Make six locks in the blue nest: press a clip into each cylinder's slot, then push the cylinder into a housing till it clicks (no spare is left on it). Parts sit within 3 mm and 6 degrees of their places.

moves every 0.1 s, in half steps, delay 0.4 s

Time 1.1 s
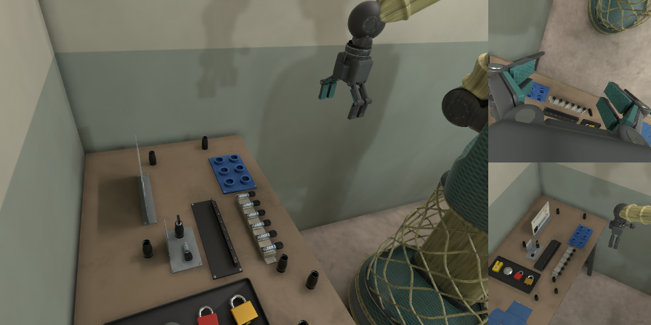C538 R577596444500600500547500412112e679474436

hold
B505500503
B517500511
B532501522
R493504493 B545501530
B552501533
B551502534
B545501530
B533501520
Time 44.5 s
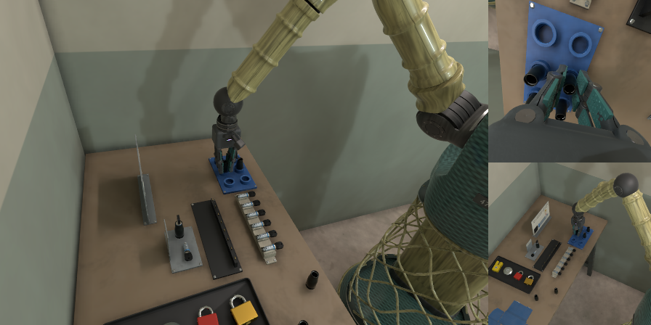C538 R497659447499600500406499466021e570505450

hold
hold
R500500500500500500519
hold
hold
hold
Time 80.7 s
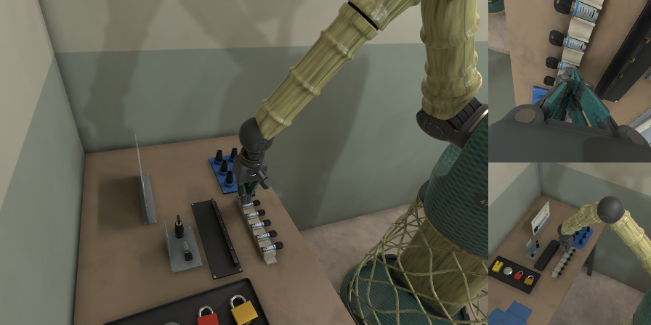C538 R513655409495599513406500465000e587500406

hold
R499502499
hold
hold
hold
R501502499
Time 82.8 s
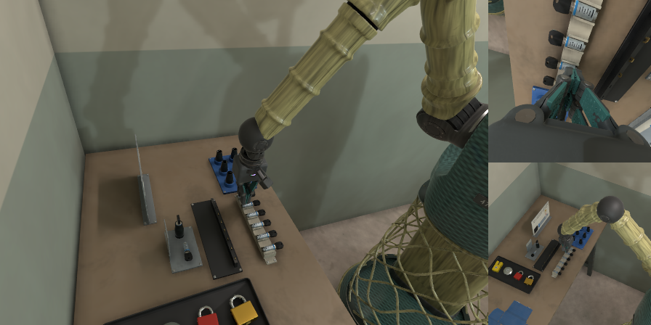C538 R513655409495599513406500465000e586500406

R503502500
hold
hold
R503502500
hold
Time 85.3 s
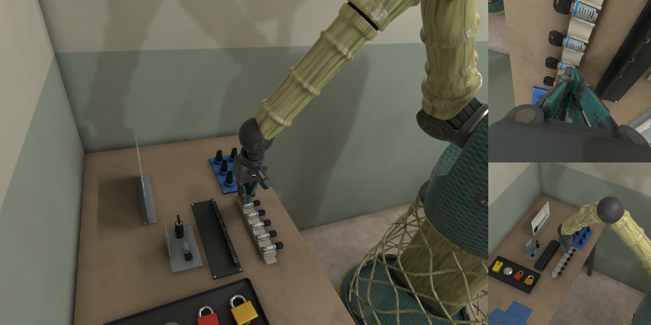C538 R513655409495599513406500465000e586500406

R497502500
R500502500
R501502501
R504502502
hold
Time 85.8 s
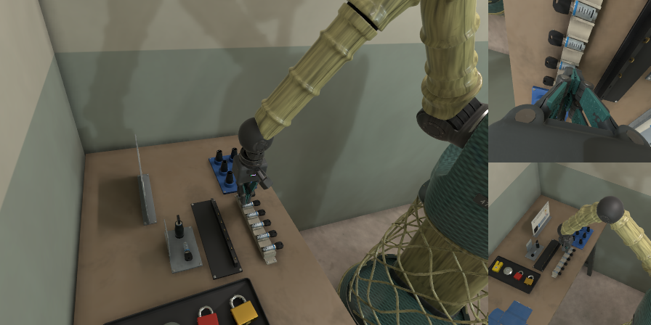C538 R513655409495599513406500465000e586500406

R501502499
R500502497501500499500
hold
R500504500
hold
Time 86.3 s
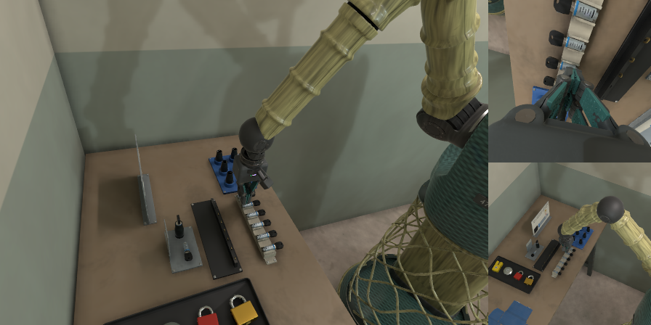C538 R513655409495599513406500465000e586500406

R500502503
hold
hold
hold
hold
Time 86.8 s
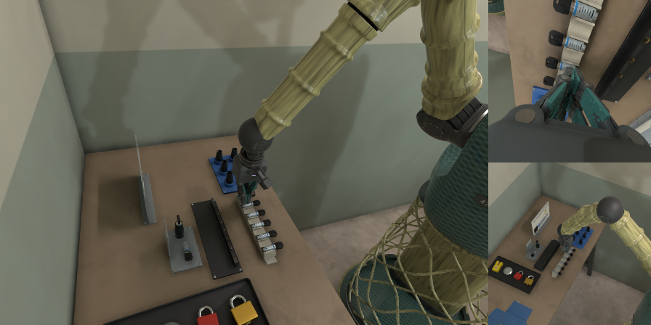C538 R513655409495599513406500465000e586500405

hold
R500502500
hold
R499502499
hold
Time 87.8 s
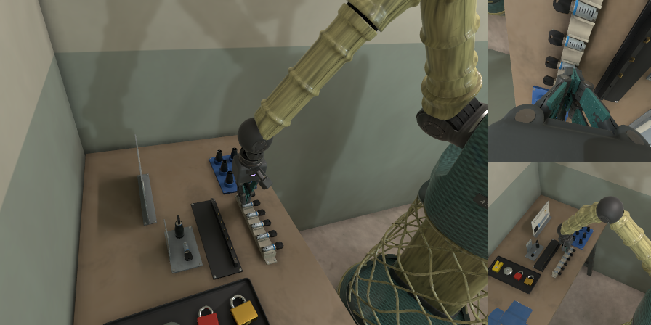C538 R513655409496599513406501465000e586501405

R501502499
R500502497
hold
hold
R500502500
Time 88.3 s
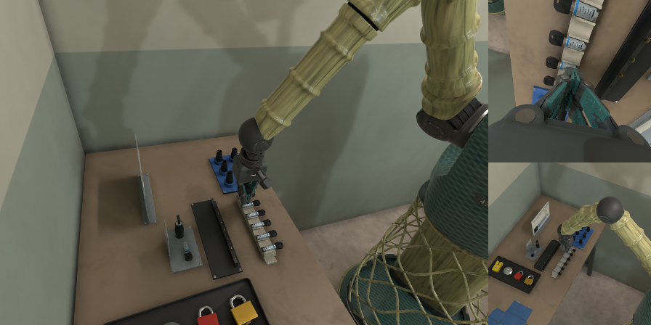C538 R513655409495599513406500465000e586500405

R500502503
hold
hold
hold
R500504500
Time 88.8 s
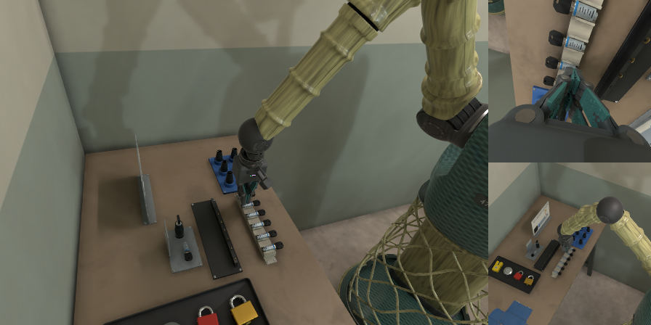C538 R513655409496599514406501465000e586500405

hold
R500502500
hold
hold
hold
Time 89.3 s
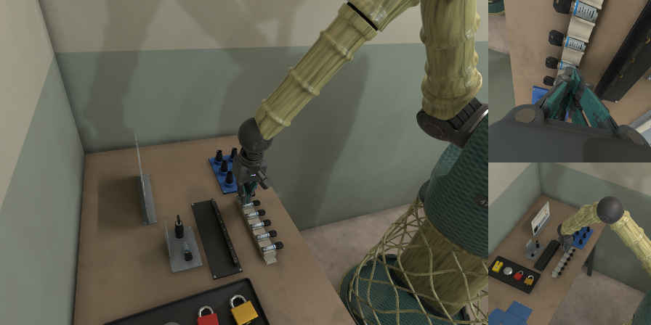C538 R513655409496599513406500465000e586500405

R503502500500500503500
hold
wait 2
R500504500
R497504500
R496502498
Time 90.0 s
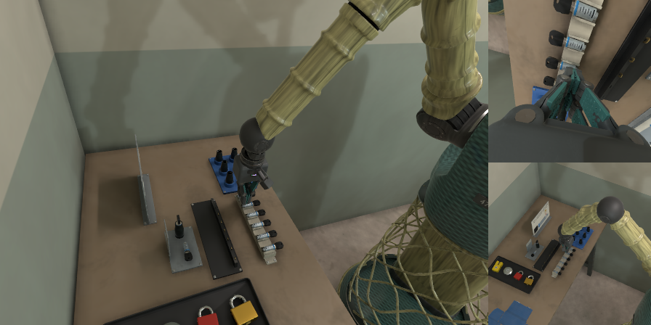C538 R513655409494599513406499465000e587500405

hold
R501502499
R504500499
hold
R500502500
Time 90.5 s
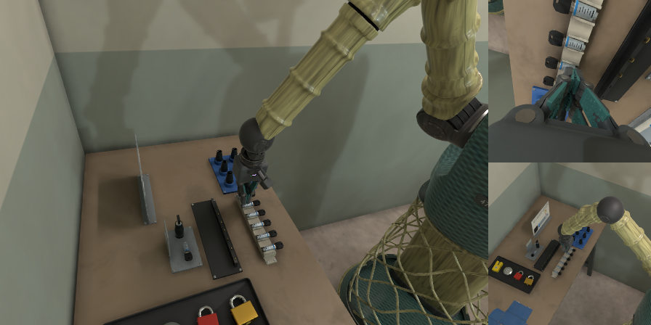C538 R513655409495599513406499465000e586500405

R499502501
R500502503
R500502503
hold
R501502499
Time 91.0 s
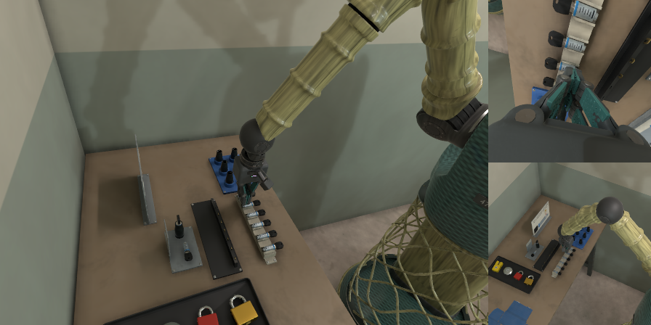C538 R513656409494599513406499465000e586501405

R501502499
hold
hold
R499496499
R499494499
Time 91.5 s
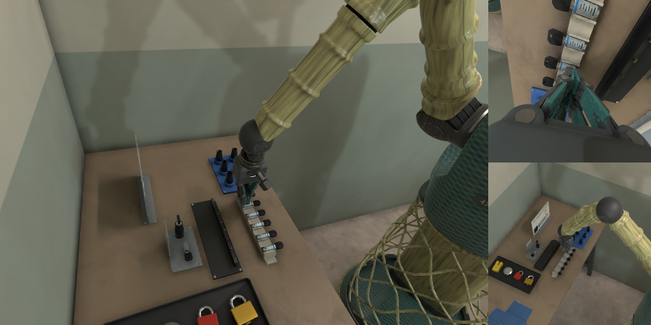C538 R513657409494599513406499465000e586501405

hold
hold
hold
R501500499500500500510
hold
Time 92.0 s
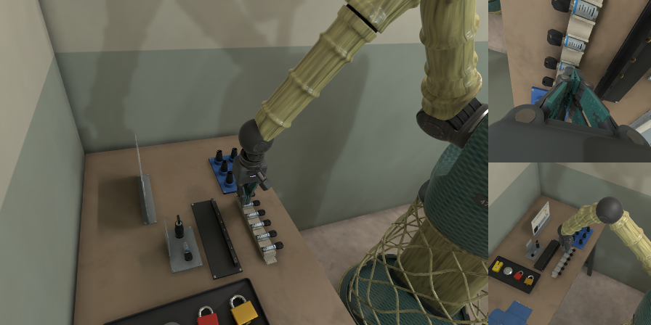C538 R513656409494599513406499465000e586501405

R500496500
R500492500
R500488500
R499492499500500500492
R493496498
R489500497
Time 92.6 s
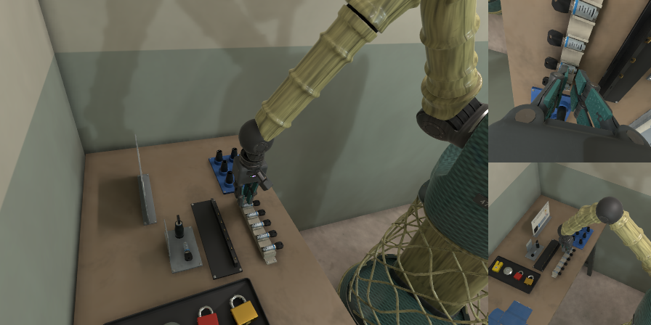C538 R513656409494599513406499465016e586501405

R489500497
R494504497
R499508499
R500510500
R500508500
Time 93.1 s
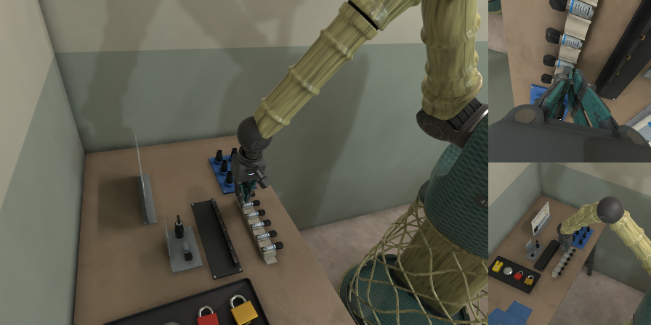C538 R511654409495599513406499465006e586500405

R500504500
hold
hold
R497484497
R490470492500500497500
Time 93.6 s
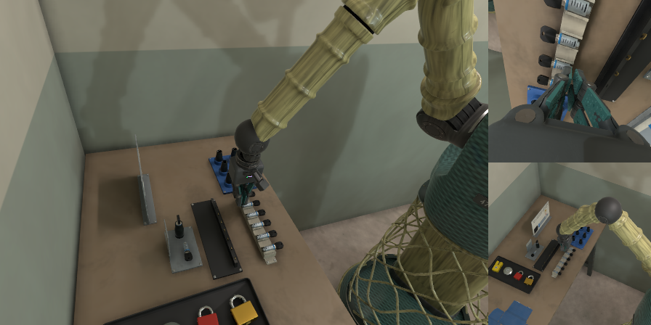C538 R511656408495599513406499465006e585502405

R468474480
R446488468
R438500464
R445504469
R460500477
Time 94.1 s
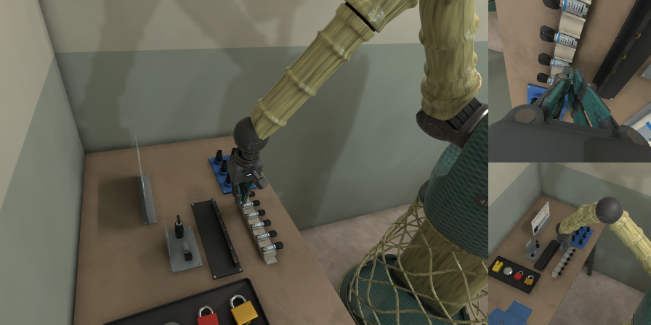C538 R510653408495599513406500465006e586501405

R475500485
R488500492
R497500497
hold
hold
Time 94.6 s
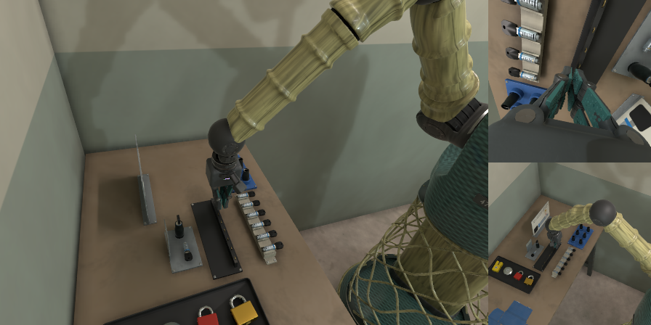C538 R496652400496599513406501465006e580507401

hold
R501512499500500500505
R503522494
R502524496e489512499
R500518497e491508502
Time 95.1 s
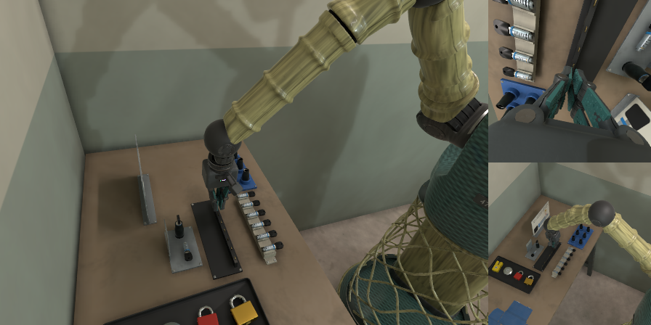C538 R494652399496599513406501465006e580508401

R500510500
hold
R501502499
hold
hold
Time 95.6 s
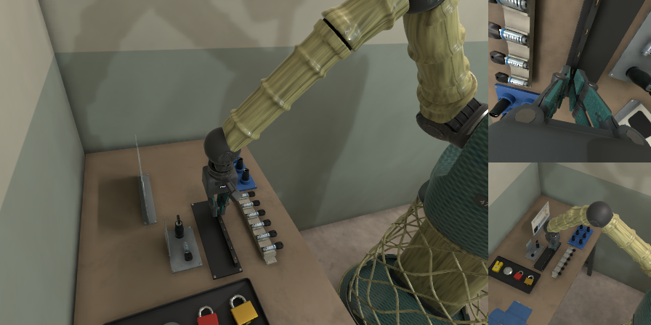C538 R494657398496599513406501465011e577511400

R500498500
R500498500500500500489
hold
hold
hold
hold
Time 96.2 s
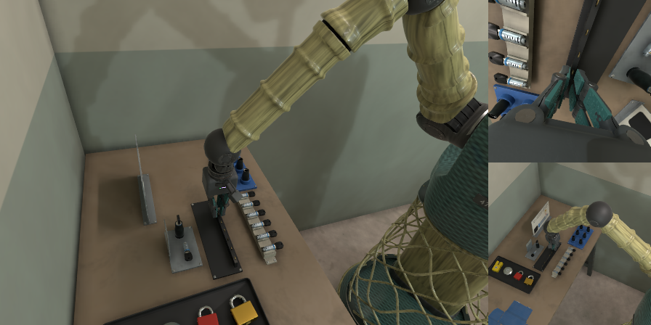C538 R494658398496599513406501465011e577511400

R500496500
R503490500
R508474500
R517462501
R545468502
R573482507501500501500
R582490507
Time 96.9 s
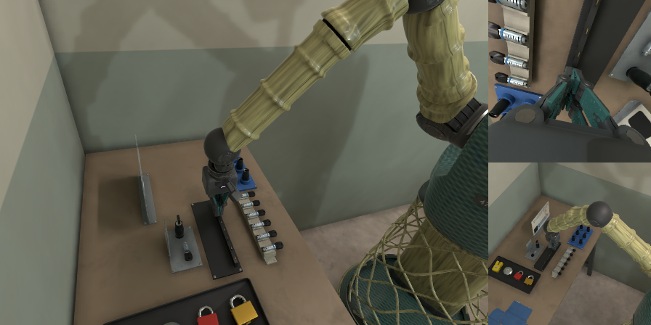C538 R494657398496599513406501465000e578511400

R575494505500500500500
R555498504
R535498503
R517498501
R507500499500500500500
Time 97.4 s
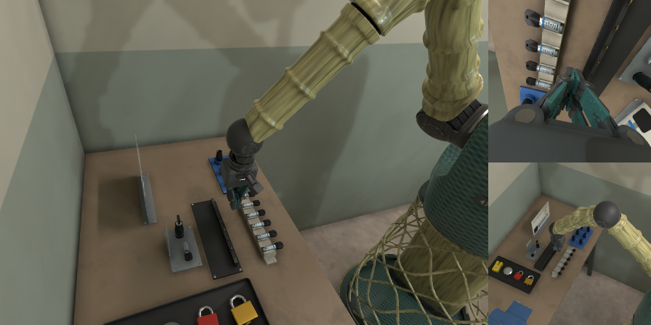C538 R508650399494599513406499465000e589501400

hold
R500500500
hold
hold
R501512499
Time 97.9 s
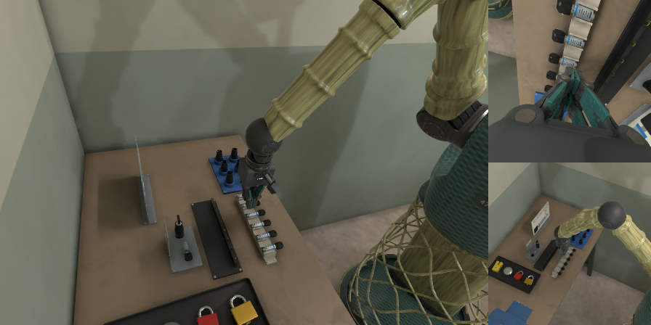C538 R517650400495599513406500465000e594498399

R500522497
R500524497
R500516500
R501510501
R500504500
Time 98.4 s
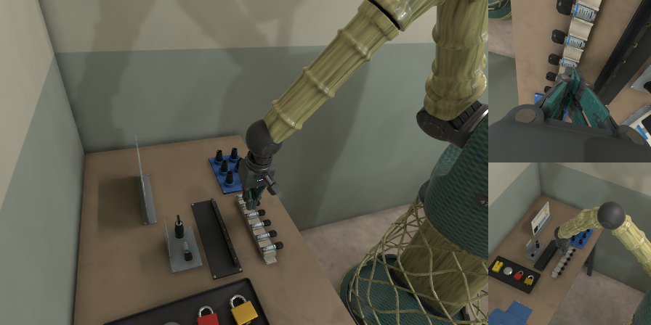C538 R517652400495599513406500465000e593498399

hold
hold
hold
R503500500
R503502500
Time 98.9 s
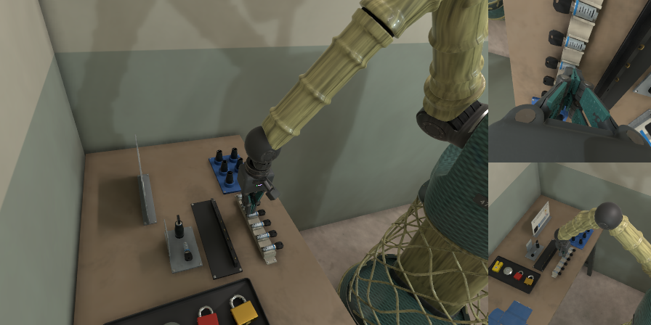C538 R517655400495599513406500465000e591501398

hold
R500502500
R500504500
hold
R499502499
R499502499
R500502497
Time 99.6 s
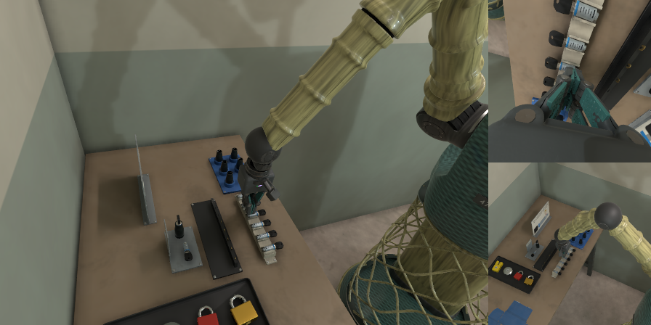C538 R517656400495599513406500465000e590501398

R501502499
R501502499
R503502500
R501502501
R500504503
